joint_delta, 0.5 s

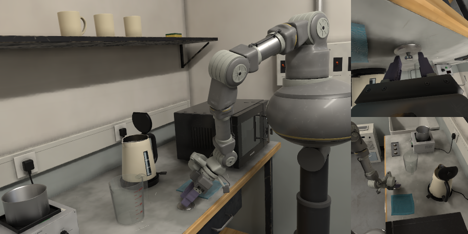R joints -65 101 -18 95 10 -54 29, 386 313 30, 57 41 -71, -59 81 0, 44. Torso joints 524. Camera -202 1147 557, 57 -79 -20, -82 -57 -8

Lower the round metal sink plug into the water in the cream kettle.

R501501500498498501499456
